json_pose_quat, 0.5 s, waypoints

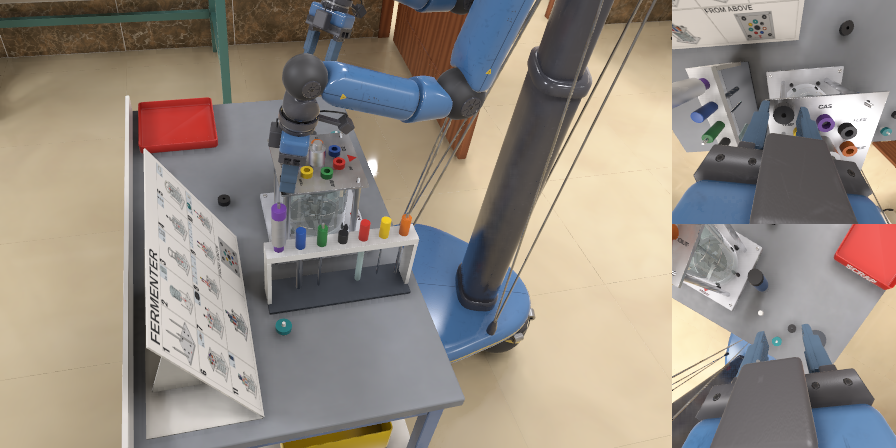R 428 -9 229, 23 35 -91, 84 -54 0, 50. L 450 369 201, 11 1 -99, 4 -100 0, 40. Base. Camera 358 1218 959, -1 -70 -72, -100 -6 7
{"right": {"position": [0.428, -0.009, 0.229], "rotation": [0.102, -0.857, -0.468, -0.190], "gripper": 0.050}, "left": {"position": [0.450, 0.369, 0.201], "rotation": [0.003, -0.998, -0.020, -0.055], "gripper": 0.040}, "base": [0.000, 0.000, 0.000]}

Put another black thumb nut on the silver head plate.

{"right": {"position": [0.427, -0.008, 0.229]}, "left": {"position": [0.455, 0.364, 0.226], "rotation": [0.001, -0.998, -0.020, -0.055]}}
